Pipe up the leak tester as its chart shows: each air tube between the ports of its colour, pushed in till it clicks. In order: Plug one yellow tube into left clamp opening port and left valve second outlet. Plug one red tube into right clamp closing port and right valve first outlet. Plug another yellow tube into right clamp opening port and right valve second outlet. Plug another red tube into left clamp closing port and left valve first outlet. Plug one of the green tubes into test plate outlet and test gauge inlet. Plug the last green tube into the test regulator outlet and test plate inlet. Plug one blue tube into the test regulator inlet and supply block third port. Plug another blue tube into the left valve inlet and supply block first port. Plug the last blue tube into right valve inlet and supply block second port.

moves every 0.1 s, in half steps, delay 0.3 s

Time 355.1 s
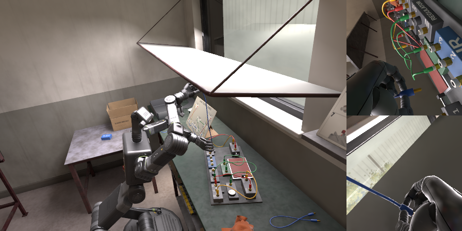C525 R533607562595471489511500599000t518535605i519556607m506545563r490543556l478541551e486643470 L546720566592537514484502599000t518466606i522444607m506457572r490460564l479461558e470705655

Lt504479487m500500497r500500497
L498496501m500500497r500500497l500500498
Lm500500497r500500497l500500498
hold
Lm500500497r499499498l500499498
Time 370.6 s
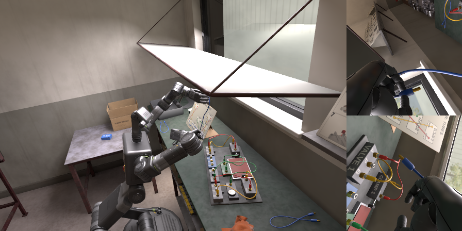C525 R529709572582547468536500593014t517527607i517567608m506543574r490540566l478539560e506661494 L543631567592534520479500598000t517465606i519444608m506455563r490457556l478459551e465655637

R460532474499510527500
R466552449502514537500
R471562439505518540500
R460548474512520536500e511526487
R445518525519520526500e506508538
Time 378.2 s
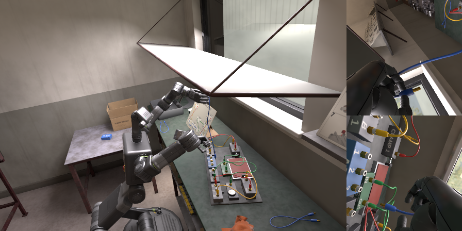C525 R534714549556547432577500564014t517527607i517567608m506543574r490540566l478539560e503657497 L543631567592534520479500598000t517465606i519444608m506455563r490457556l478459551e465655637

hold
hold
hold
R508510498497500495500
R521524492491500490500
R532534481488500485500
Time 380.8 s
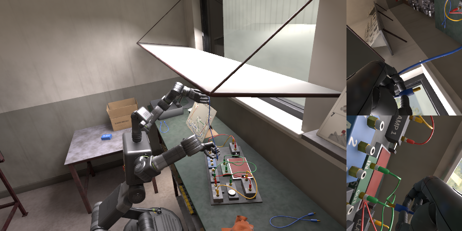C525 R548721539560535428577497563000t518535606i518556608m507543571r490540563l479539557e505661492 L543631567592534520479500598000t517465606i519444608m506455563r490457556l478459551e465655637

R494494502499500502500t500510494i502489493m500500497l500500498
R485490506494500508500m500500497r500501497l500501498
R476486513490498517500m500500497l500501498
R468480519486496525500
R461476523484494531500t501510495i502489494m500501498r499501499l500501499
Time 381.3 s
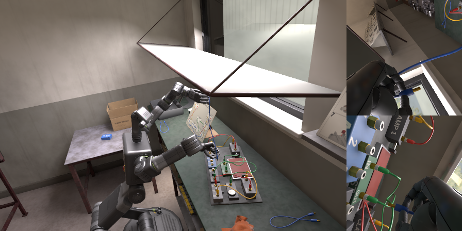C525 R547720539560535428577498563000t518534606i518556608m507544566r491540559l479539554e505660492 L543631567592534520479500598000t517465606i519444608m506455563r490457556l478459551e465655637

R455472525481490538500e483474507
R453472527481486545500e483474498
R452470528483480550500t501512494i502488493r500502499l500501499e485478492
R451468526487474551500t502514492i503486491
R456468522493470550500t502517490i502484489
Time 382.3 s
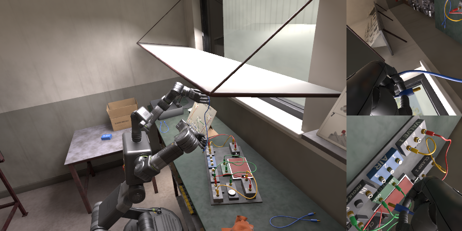C525 R529710550552554434539554575001t517535606i518556609m507545563r490543556l478542551e500653488 L543631567592534520479500598000t517465606i519444608m506455563r490457556l478459551e465655638

R530510467529454521500 L479594516518526520500e506546538
R529516463533454514500 L480610518519534524500e507558542
R529520461535456507500 L481618522518540528500e512566536
R529526463540460502500 L483620521512544530500e515576531
R526534466540464495500 L484622519506546529500e514586529
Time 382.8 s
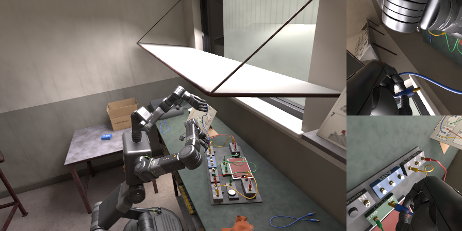C525 R534711546554578469490543590001t518535607i518556609m507545562r490543556l478542551e501670462 L540651569589544510495486599000t517465606i519444608m506455563r490457556l478459551e466666647

R521542470541470489500 L484626519499546527500e512596528
R514548475538476486500 L487628520494544524500e509602525
R508546483533484485500 L488626518487538522500e502604522
R503544489527488486500 L488630518484532519500e495608520
R501534496518492489500 L490620515485524514500e490598515
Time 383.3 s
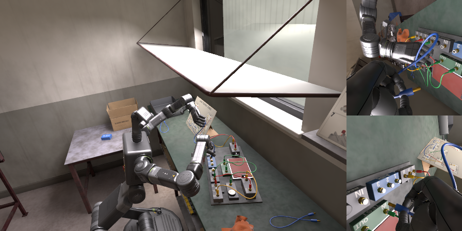C525 R541720539560579514462513591001t518535607i518556609m507545562r490543556l478542551e492689441 L536682573576563482536483592000t517465606i519444608m506455563r490457556l478459551e469687655

R498526499512496492500 L489610513488516509500e483584515
R496516501507498496500 L490596509491508506500
R496506501 L493578506
L495558503
R498498501 L497542503
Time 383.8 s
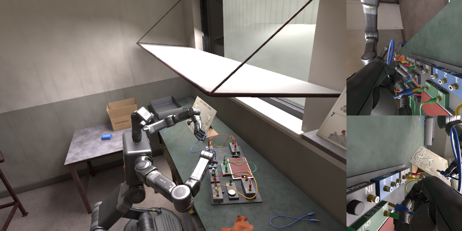C525 R542729538565569532455500589001t518535607i518556609m507545562r490543556l478542551e486697435 L533713575561568459557499582000t517465606i519444608m506455563r490457556l478459551e466710660

L496524501
hold
L499500502
L499498502
hold
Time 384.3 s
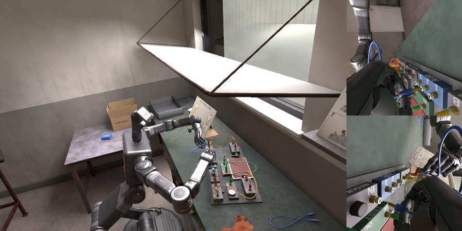C525 R542729538565569533455500589001t518535607i518556609m507545562r490543556l478542551e486697435 L532725576560568458557500582000t517465606i519444608m506455563r490457556l478459551e464716660

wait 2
R497506503
R495514503
R495518503
R497514503
R497508503
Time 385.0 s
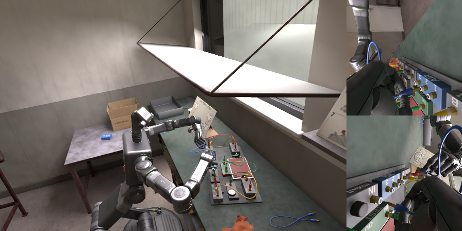C525 R542730538565569533455500589001t518535607i518556609m507545562r490543556l478542551e486697435 L532725576560568458557500582000t517465606i519444608m506455563r490457556l478459551e464716660

hold
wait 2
R501500502
R501504502
R499510502
R496510501
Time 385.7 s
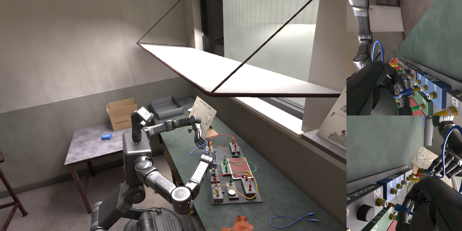C525 R542733538565569533455500589001t518535607i518556609m507545562r490543556l478542551e486698435 L532725576560568458557500582000t517465606i519444608m506455563r490457556l478459551e464716660

R494506500
R491500496t502519488i504482487m500501500
R486500493t503519489
R485502492t503521487i504480486
R485504492t504523485i505478483
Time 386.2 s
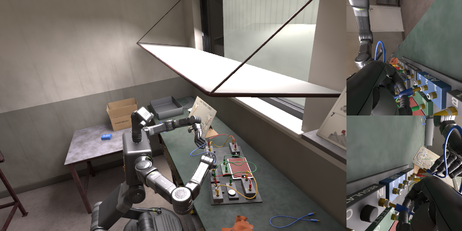C525 R542735539565568533455500589001t517535607i518556609m507545562r490543556l478542551e486699435 L532725576560568458557500582000t517465606i519444608m506455563r490457556l478459551e464716660

R485506492i505478483
hold
R493504496
hold
hold
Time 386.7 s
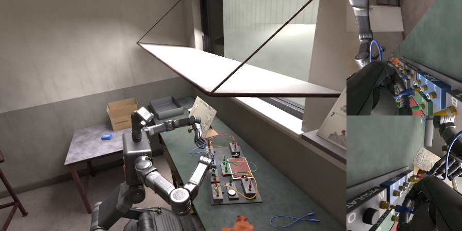C525 R539735537565568533455500589001t516535607i518556609m507545562r490543556l478542551e484699433 L532725576560568458557500582000t517465606i519444608m506455563r490457556l478459551e464716660

hold
hold
R497508497
R499514496
R497520495
R497524495
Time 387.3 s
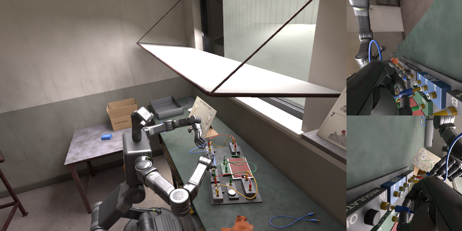C525 R539735537565568533455500589001t516535607i518556609m507545562r490543556l478542551e484699433 L532725576560568458557500582000t517465606i519444608m506455563r490457556l478459551e464716660

R496530493
R497532495
R499528496e502500501
R501520498
hold
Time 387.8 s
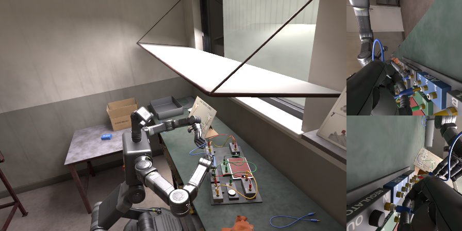C525 R539737537566567534455500589001t515535606i518557610m507545562r490543556l478542551e483700433 L532725576560568458557500582000t517465606i519444608m506455563r490457556l478459551e464716660

hold
hold
R499510498
R498500501
R498496501
R498494501
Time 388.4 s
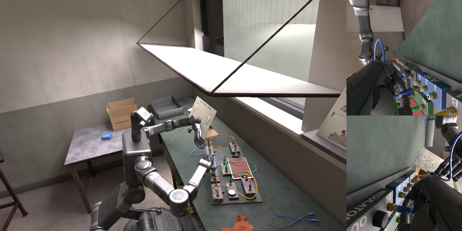C525 R539739537566568534455499589001t515535606i518557610m507545562r490543556l478542551e483700433 L532725576560568458557500582000t517465606i519444608m506455563r490457556l478459551e464716660

hold
R498498501t505522486
Rt504516491i504484487m500499503r500499502l500499501
Rt503503498i501498495m500499506r500497504l501498505
Rt502493501i499509498m500498508r500497510l500499506
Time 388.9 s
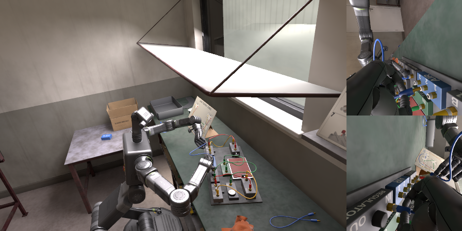C525 R539738537565569533455500589001t515535606i518557610m507545562r490543556l478542551e484700433 L532725576560568458557500582000t517465606i519444608m506455563r490457556l478459551e464716660

Rt502491502i499511499m500499505l501498507
Rt501490502i499510500l500499505
Rt500496499i499504500m500500504l500499504
Rt500500499r500501501l500500503
Ri500499500r500501501
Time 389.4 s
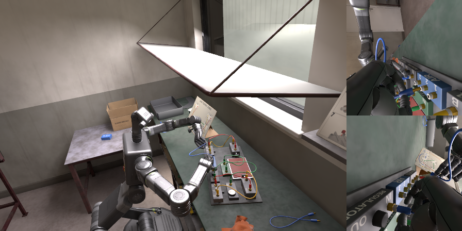C525 R539738537565569533455500589012t517528607i517566608m507543570r490540565l479539558e484700433 L532725576560568458557500582000t517465606i519444608m506455563r490457556l478459551e464716660

hold
hold
R487488497 L493490489
R473478491l500500499 L489480476
R455464485 L486468456499500498500e517478485
R440454479 L486464442499500496500
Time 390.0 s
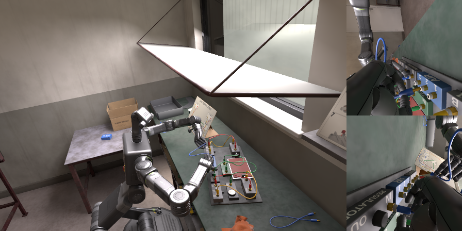C525 R539738536565569533455500589014t517527607i517567608m507543574r490541566l479539561e483700433 L532725575560568458557500582000t517465606i519444608m506455563r490457556l478459551e464716660

R427440474499504504500 L504472422498500494500
R419434470497508513500 L526486412499498496500
R428432470492516525500l500500499 L547506415500496500500
R447438471489522534500 L554522432501496502500e542494433
R480436466486532541500 L547538452501496502500
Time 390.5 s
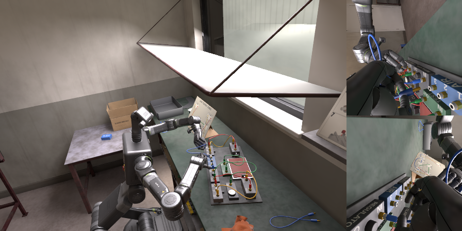C525 R526728531564570532456499590014t517527607i517567608m507543574r490541566l479539560e475698427 L532719562562567458557499582000t517465606i519444608m506455563r490457556l478459551e469712655

R512436460484538542500 L530544471501496502500
R534436456484542540500 L513540488
R542442457484546533500e532464527 L503530497
R547448458485550529500e530460525 L500516500
R547454460483552523500
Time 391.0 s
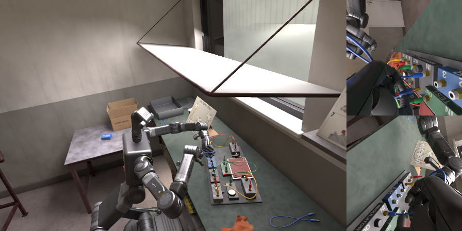C525 R520712520543590508483500599014t517527607i517567608m507543574r490541566l479539560e475692427 L543727548561568461554500584000t517465606i519444608m506455563r490457556l478459551e478713640

R548458462484554517500
R547464467485556512500
R545468467487558506500
R546468465488558501500
R543470461489558499500
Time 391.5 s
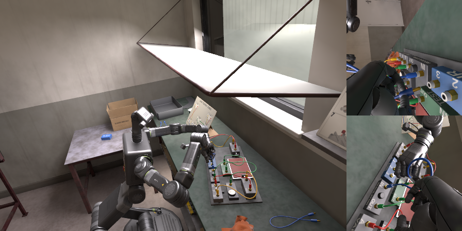C525 R530702510524596484522511597014t517527607i517567608m507543574r490541566l479539560e481685432 L543730547562568461554500584000t517465606i519444608m506455563r490457556l478459551e478715640

R541472460490558494500
R540474456494558491500e503476512
R539472452494556487500
R537470446496558485500
R535474447498556484500
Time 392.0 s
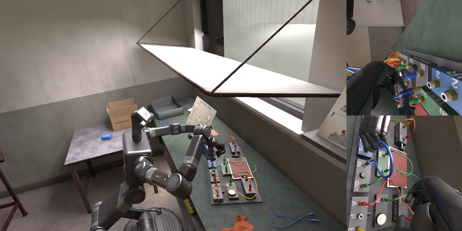C525 R542695498509594466569518570014t517527607i517567608m507543574r490541566l479539560e485678438 L543730547562568461554500584000t517465606i519444608m506455563r490457556l478459551e478715640

R535474447500552484500
R532474450502544483500
R526478458502536485500
R521482463501528487500
R515484471499522490500
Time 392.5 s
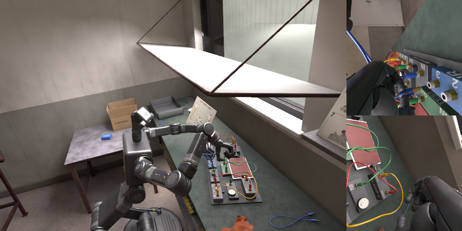C525 R552688484504593463595508531014t517527607i517567608m507543574r490541566l479539560e484676439 L543730547562568461554500584000t517465606i519444608m506455563r490457556l478459551e478715640

R511488478500514492500
R506492490
R501496498499502498500
hold
hold
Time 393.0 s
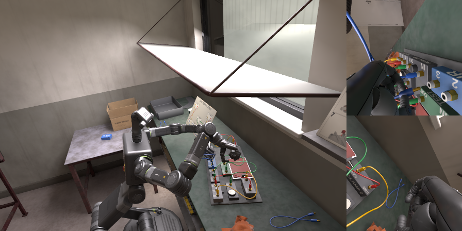C525 R556686477505593463599500514014t517527607i517567608m507543574r490541566l479539560e484676438 L543730547562568461554500584000t517465606i519444608m506455563r490457556l478459551e478715640

hold
hold
hold
R497496503
hold
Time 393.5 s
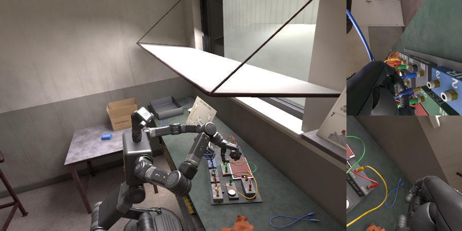C525 R556685478505593463599500514014t517527607i517567608m507543574r490541566l479539560e484676438 L543730547562568461554500584000t517465606i519444608m506455563r490457556l478459551e478715640

hold
hold
L496506501498500499500
L496516499
L496520499497500497500
L498514499497500495500
L498508501
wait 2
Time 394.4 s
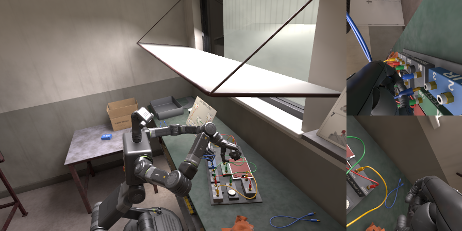C525 R556685478505593463599500514014t517527607i517567608m507543574r490541566l479539560e484675438 L543733547563567459554500584000t517465606i519444608m506455563r490457556l478459551e477718640

L498504501
L498508501
L498512501
L498508501
L495504505
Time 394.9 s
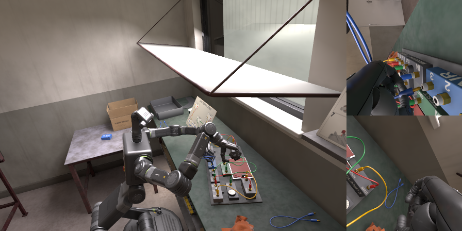C525 R556685478505593463599500514014t517527607i517567608m507543574r490541566l479539560e484675438 L543734547563566459554500584000t517465606i519444608m506455563r490457556l478459551e477719640

L492502508
L489502511
L489502513
L487504514t504478486i504521485
L489506513
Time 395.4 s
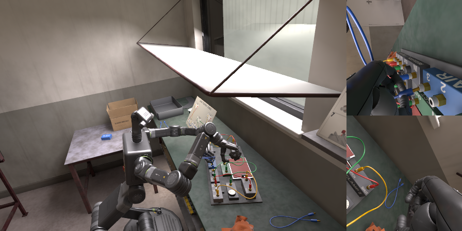C525 R556685477505593463599500514014t517527607i517567608m507543574r490541566l479539560e484675438 L542735547564565459554501584000t516465606i519444608m506455563r490457556l478459551e476720641

L492506510
hold
hold
hold
hold
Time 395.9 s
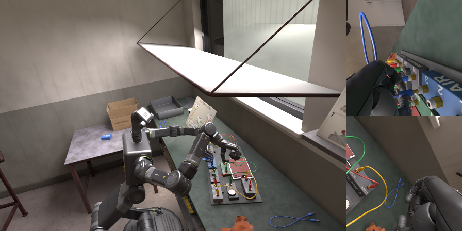C525 R556685477505593463599500514014t517527607i517567608m507543574r490541566l479539560e484675439 L541735549564565458554501584000t516465606i519444609m506455563r490457556l478459551e475721643

L496502509
hold
L496508509
L498516507i505523483
L498524509
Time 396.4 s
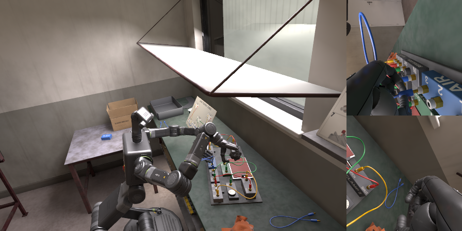C525 R556685477505593463599500514014t517527607i517567608m507543574r490541566l479539560e484675439 L541735549564565458554501584000t516465606i519443609m506455563r490457556l478459551e475721643

L498528509e495508503
L498534509
L498536509
L502532506
R499498502
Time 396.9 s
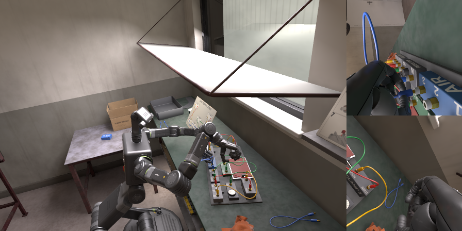C525 R556685478506593463599500514014t517527607i517567608m507543574r490541566l479539560e484675439 L540737549564564458554501584000t515464606i518443609m506455563r490457556l478459551e474722644

L503522503
hold
hold
hold
L501512504
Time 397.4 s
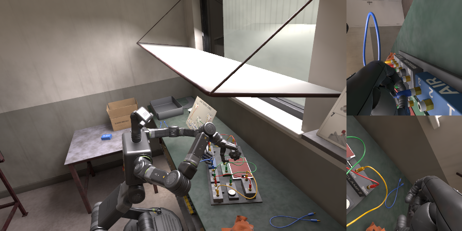C525 R555685478506593463599500514014t517527607i517567608m507543574r490541566l479539560e484675439 L540739549564564458554501584000t514464605i518443609m506455563r490457556l478459551e474722644

L497502503
L496498501
L498496501
R494494502500500500500
R494496502 L497500503
Lt505485492i504516488m500501502r500501502l500500501
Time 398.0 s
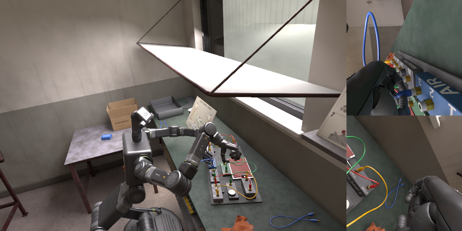C525 R556686478505593463599500514014t517527607i517567608m507543574r490541566l479539560e484675439 L540739549563566459554501584000t515464606i518443610m506455563r490457556l478459551e474722644

Lt503497498i501502495m500502507r500502506l501502505
R499498502 Lt502507501i499491498m500500508
Lt502509502i499490499m500500509r500501504l500502506
Lt501510503i498490500r500500503
Lt500504500i499496500r500500504l500500503
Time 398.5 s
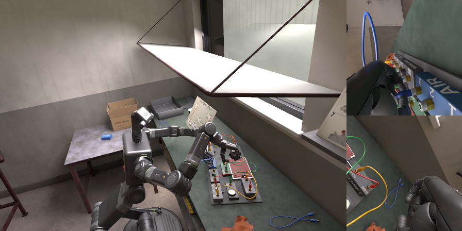C525 R556685478505593463599500514014t517527607i517567608m507543574r490541566l479539560e484675438 L540739550563565459554501584002t517465605i518441607m506456569r490459560l479460555e474722644

Li500499500r499500505
Li500501500r499500505
Lr500500505
Li500501500
Lr500499503
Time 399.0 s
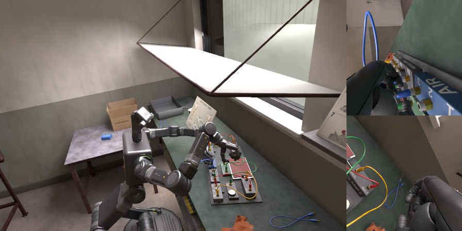C525 R556685478505593463599500514014t517527607i517567608m507543574r490541566l479539560e484675438 L540739550563565459554501584015t517474607i517432608m506456574r490460566l478461559e474722644

hold
hold
Lr500499501
R501504498502502499500 L493492504
R508514492506506498500 L485484512r500499500
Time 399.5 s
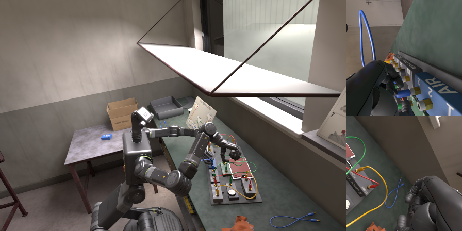C525 R556685478505593463599500514014t517527607i517567608m507543574r490541566l479539560e484675438 L540739550563565459554501584014t517474607i517433608m506456574r490460569l479461559e474722644

R520528482512510497500 L476472525
R530540473517516493500 L465460538r500500499
R538552465523522492500e489526482 L454448552r500500498
R542560457528528490500 L443438565e463470564
R545560453532534489500 L438432577504498501500e458460567
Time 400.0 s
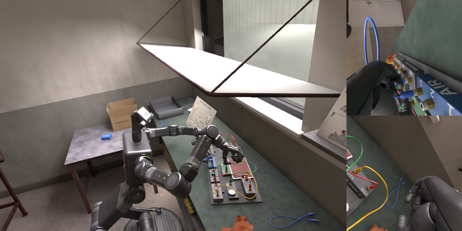C525 R560691475505595469600497508014t517527607i517567608m507543574r490541566l479539560e484679437 L536735554563565459554500584014t517474607i517433608m506456574r490460568l479461559e472720649

R547562446536538488500 L439428587511494503500e454446566
R545554444534540487500 L447434595519488507500
R542548441534542487500 L458440607523484508500
R540542442531542485500 L468450612523480510500
R540538440531544485500 L472452619522476513500e447446543
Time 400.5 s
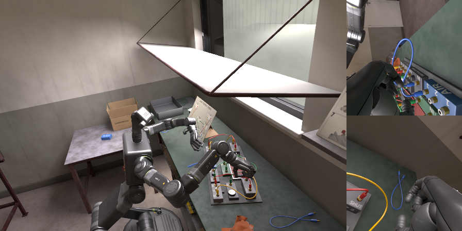C525 R572706463508600495597491477014t517527607i517567608m507543574r490541566l479539560e480686432 L522719573564569466550496586014t517474607i517433608m506456574r490460567l479461559e461710665

R540534442529544486500 L474454619520472513500e446450539
R543536443527546486500 L475452621516468512500e443456536
R548546448525546485500 L477454620511468511500e441468535
R553550452524548483500 L477454622505468511500e440474531
R557558458522548484500 L476456618501468510500e439484529
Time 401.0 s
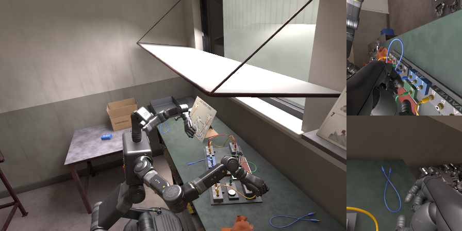C525 R583717449521597516580492440014t517527607i517567608m507543574r490541566l479539560e480691431 L515708603562578492532484593014t517474607i517433608m506456574r490460567l479461559e447698676

R564564462520548482500 L475454621494468508500e440486524
R563570466516546483500 L475456621491472506500e438492523
R558568470512542484500 L475456623489476505500
R546566477510534485500 L475458616486480504500
R533560485507528488500 L477460606486484502500
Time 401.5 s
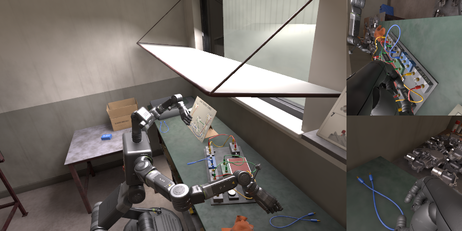C525 R599732438542589521549498413014t517527607i517567608m507543574r490541566l479539560e488694437 L510697633555583507508487599014t517474607i517433608m506456574r490460567l479461559e431694683

R520548490504520491500 L479466591488488501500
R509536495503514495500 L483472575492492500500
R501520498 L487480558494494500500
L490484540496496499500
R498500501 L492490525
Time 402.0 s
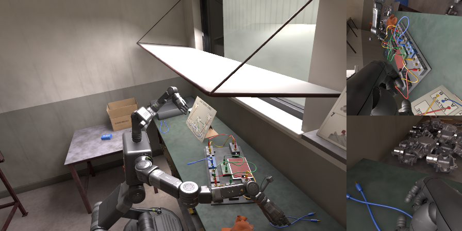C525 R608746434553583516528500404014t517527607i517567608m507543574r490541566l479539560e496700444 L505688658553585504495498600014t517474607i517433608m506456574r490460567l479461559e423693685

L497494511
hold
hold
hold
R498496501499502498500
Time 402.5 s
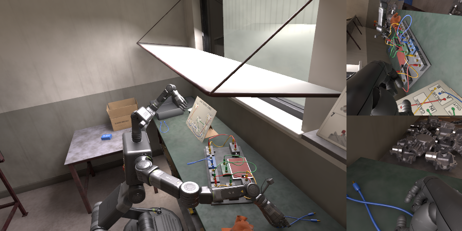C525 R608747434554583515528500404014t517527607i517567608m507543574r490541566l479539560e496701445 L504686664553585503494500600014t517474607i517433608m506456574r490460567l479461559e422693686

hold
R502498499500500500500
R509502495500498500500
R519508493500496500500
R522516490500494500500
R520522490500494500500
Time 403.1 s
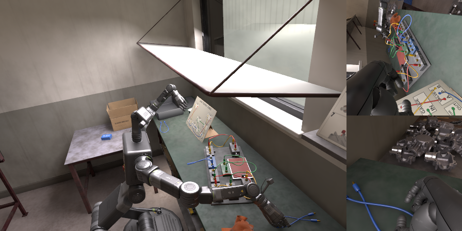C525 R608747434554583515527500404014t517527607i517567608m507543574r490541566l479539560e497701446 L504686664553585504493500600014t517474607i517433608m506456574r490460567l479461559e422693686

R514526492
R509526495
R504524499
R501518498
R500514500
